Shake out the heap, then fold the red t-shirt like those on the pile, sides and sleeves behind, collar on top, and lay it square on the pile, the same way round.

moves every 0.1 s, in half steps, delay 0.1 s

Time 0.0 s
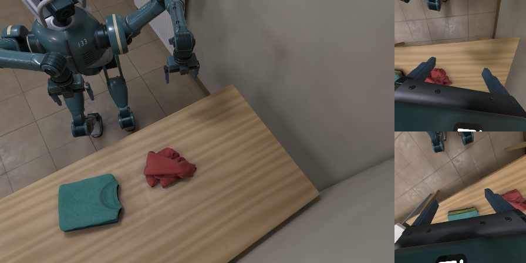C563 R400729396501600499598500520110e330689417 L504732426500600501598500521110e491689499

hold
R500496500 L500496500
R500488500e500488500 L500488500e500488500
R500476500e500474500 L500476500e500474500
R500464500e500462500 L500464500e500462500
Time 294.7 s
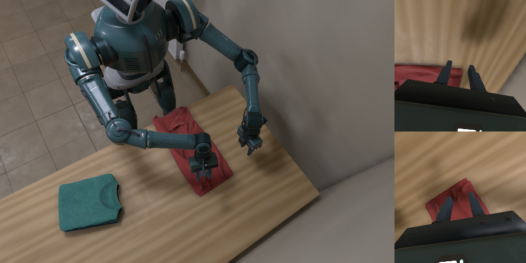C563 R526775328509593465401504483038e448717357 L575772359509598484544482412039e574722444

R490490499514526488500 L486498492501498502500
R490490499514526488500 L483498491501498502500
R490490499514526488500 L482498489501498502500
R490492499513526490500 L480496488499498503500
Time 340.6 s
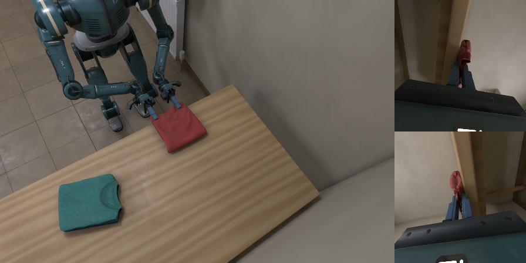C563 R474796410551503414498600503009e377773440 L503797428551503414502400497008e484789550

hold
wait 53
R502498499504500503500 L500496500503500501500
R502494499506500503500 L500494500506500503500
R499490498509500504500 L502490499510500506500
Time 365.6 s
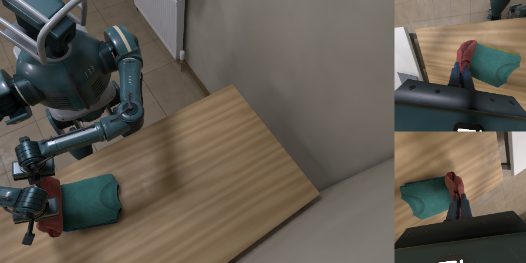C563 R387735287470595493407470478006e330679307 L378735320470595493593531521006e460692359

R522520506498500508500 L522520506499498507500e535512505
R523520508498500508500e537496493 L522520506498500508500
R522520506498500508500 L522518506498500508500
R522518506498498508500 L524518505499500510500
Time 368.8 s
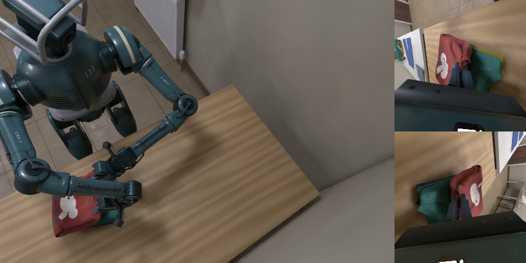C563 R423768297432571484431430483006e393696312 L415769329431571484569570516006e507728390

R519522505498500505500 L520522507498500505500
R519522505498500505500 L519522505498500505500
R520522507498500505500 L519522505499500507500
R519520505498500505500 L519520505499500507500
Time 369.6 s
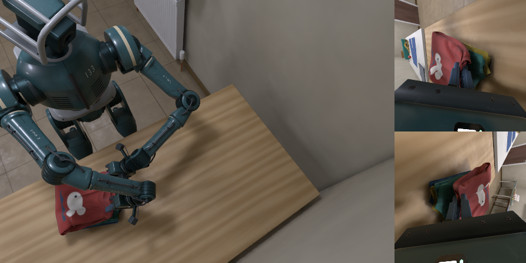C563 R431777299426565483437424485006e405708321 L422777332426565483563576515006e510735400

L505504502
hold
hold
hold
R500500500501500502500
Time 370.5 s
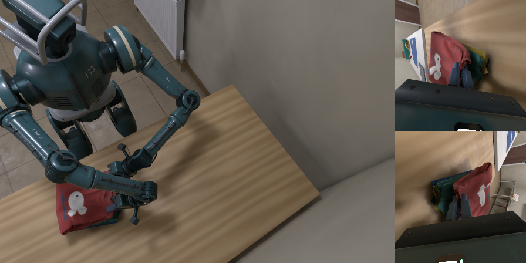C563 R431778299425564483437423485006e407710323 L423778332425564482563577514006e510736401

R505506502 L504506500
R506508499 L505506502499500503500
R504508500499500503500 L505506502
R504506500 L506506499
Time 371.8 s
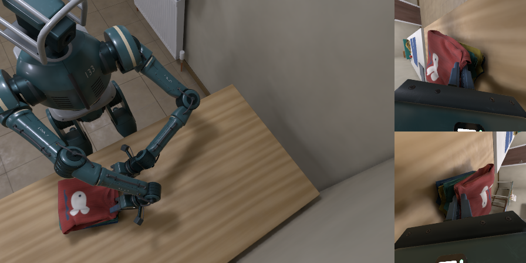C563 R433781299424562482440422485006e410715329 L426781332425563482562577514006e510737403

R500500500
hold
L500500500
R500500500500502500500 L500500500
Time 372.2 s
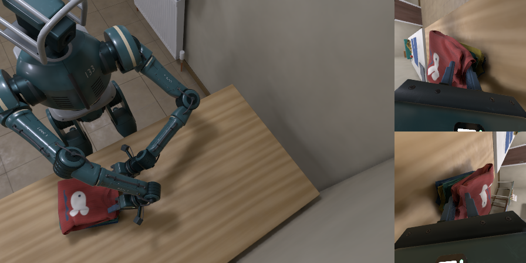C563 R433780299424562482439422486027e410715328 L425780332424563483561578514028e510738403

L499496498
R500498500
R500498500499500498500 L499496498
hold
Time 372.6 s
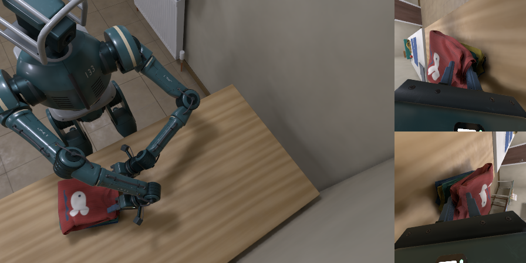C563 R433780299424562482439422486028e410715328 L425780332424563483561578515028e510737403

R500498500500500500503 L500498500500498500503
R503498501502500499503 L503500501
R507500501501500497500 L506500503
R513500502500500496500 L511500503501500497500
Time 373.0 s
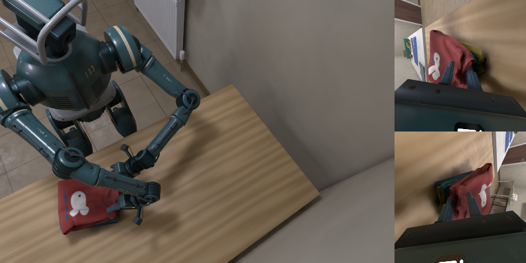C563 R433780299424563482439422486031e410714327 L425780332424563482561578515028e510737403

R516500505502500495500 L515498503502500495500
R519498505502500495500 L519496505502500495500
R519496505502500495500 L520496507502502495500
R521496504502500492500 L521494504501500493500
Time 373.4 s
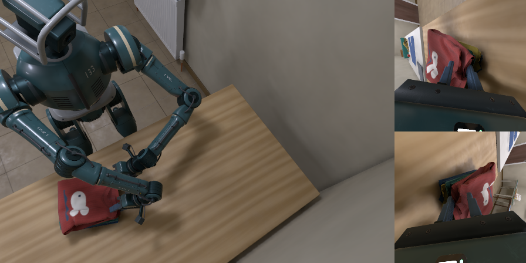C563 R437780300427566483436425486031e411714329 L429780333426565482563576516031e512736404

R521494504502500492500 L520494503502500492500e512476498
R519494505501500490500 L519494505504500491500e511476496
R519492505501500490500 L519492505503500489500
R518492504503500489500 L519492505503500489500
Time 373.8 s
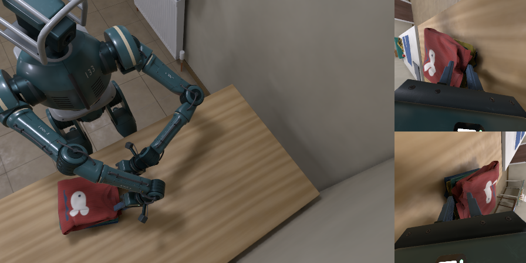C563 R441778301431570484431429485031e412713330 L433778334430570484568572517031e514732404

R519490505503500489500 L519490505501500490500
R515490503502500492500 L516490505502500492500
R514492504502500492500 L514490504502500492500
R511494503 L510494501
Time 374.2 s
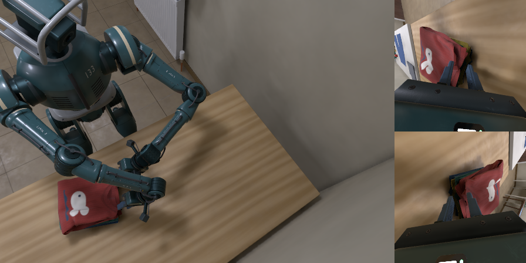C563 R445776301436575485426434484031e412710329 L437776335436575484573566518031e516728404

R507494501500500496519 L507494501502500495519
R505490502502500495500 L505490502502502495500
R505484502502500492500 L506484503502502492500
R509476504503500489500 L507476505503500489500
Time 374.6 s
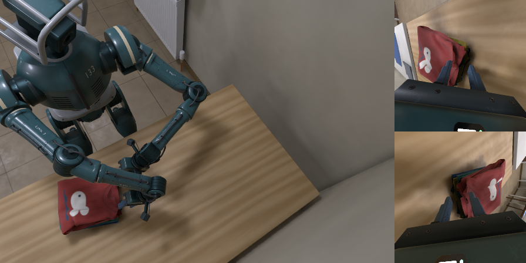C563 R447775302440578486424438483045e411708328 L439775335439578486576563518043e517726404

R510468506504500486500 L509468504504500486500
R509462504505500484500e477456472 L511460503505500484500
R508456502505500481500 L509454504505500481500
R506452503505500481500 L506452506505500481500
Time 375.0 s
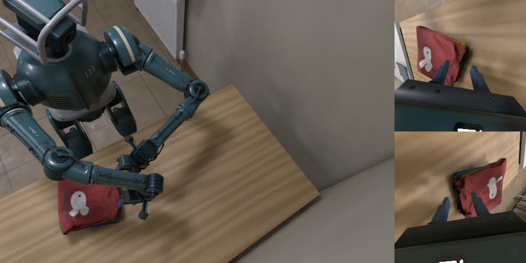C563 R449769303446583487419445482050e407701322 L441769336446583487581556519050e518720401

R504452503505500484500 L503452505505500484500
R501454502504500486500 L500452504504500486500
R498454501504500486500 L497452506504500486500
R496452500504500486500 L493452508504502486500
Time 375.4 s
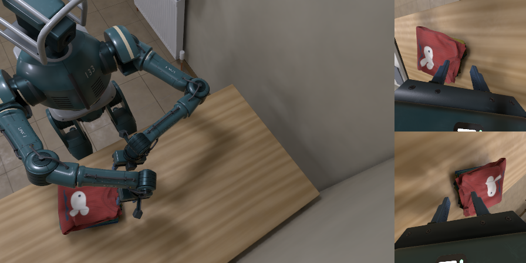C563 R450758303459591490412458480050e400692317 L442758337458590490588543521050e517711397

R493454499504500486500e467466482 L489454509504502486500
R492458498505502488500e466468485 L489458509504500486500
R491464496503502489500 L489464509503500489500
R492472498502500492500 L491472508502500492500
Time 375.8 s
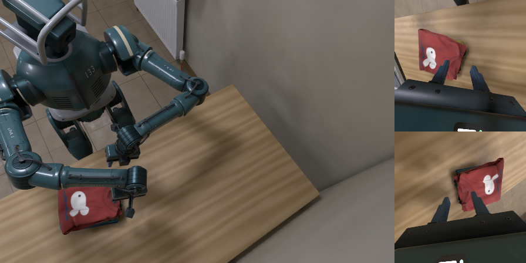C563 R449748303469595492408468479050e392685313 L440748339468595492592533522050e515703392

R496482500502500495500 L491480505502500495500
R497492499
R499498498
L500500500
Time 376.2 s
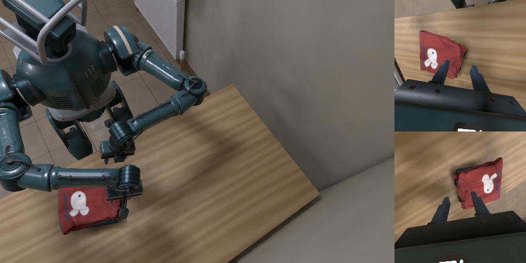C563 R447743303473596493406473479050e388683311 L439743340473596493593528522050e513700389

hold
R499500503500500500540 L501500502500500500540
R499498507501502497540 L506498506501504497540
R501494513501506497540 L511496515500506496540e505486509
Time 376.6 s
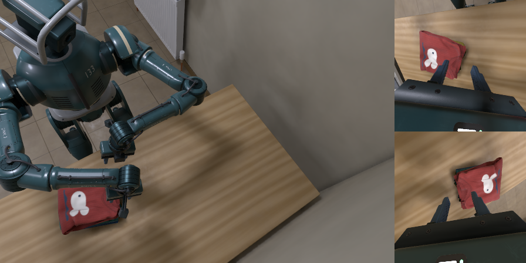C563 R447743303473596493406473479056e388683311 L439743340473596494593528522058e513700389

R500490521500510496540 L515492526501510493540
R501488530500514491540 L521490534501514493539
R500484537500518488500 L525488541501518490500
R500482541500518488500 L528486546500520488500
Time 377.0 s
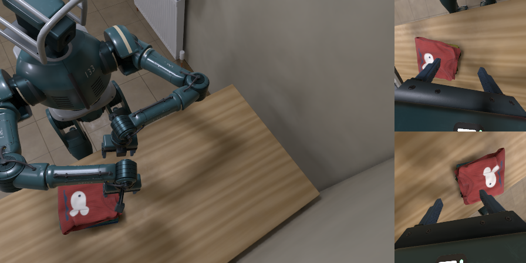C563 R448741308477597495404477486087e386682310 L442742345476597495596524515089e515697392

R499482544500520488500 L530486550500520488500
R499482544501520490500 L530486550500520488500
R501482543501520490500e487482501 L529486548502520487500
R501482543500520488500 L531486547501520486500
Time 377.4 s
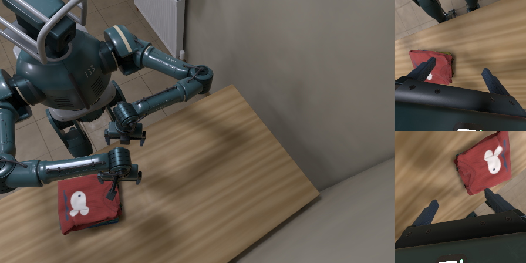C563 R448737318486599498401486502109e382679309 L450738356485599498599515499110e519694398

R501482543500520488500 L531484547499522487500
R500482541500520488500 L529484548500520488500
R500484537501518490500 L526488543501518490500
R500486532501514490500 L523490537501516490500
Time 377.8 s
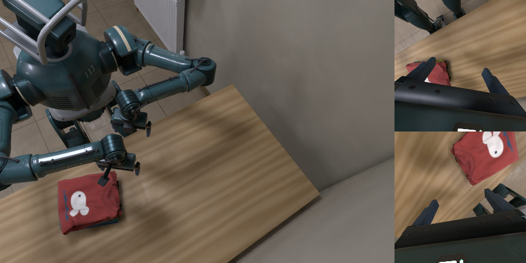C563 R448733327495600500402495517109e379676309 L456735366495600500599505484110e522692405

R500490525501512493500 L517492527501512493500
R501492518500508496500 L513494518502508495500e503488514
L508496509
hold
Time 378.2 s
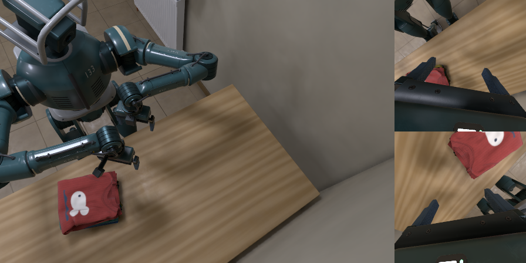C563 R448731332500600500403500524109e377674309 L460733372500600500597500476110e524690410

L500500500
hold
hold
hold
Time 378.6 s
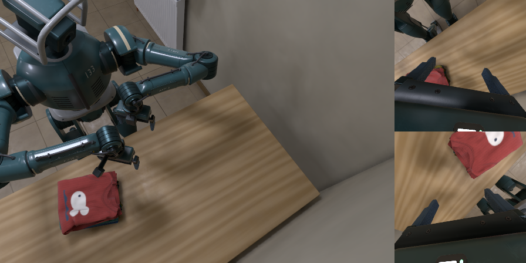C563 R448731332500600500403500524109e377674309 L460733372500600501597500476110e524689410

hold
hold
hold
hold
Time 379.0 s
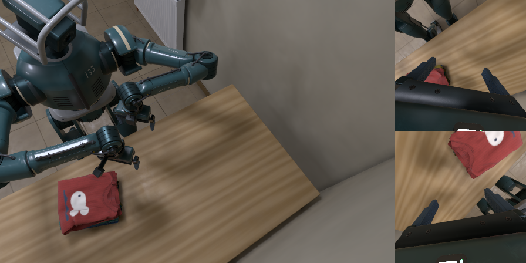C563 R448731332500600500403500524109e377674309 L460733372500600501597500476110e524689410

done
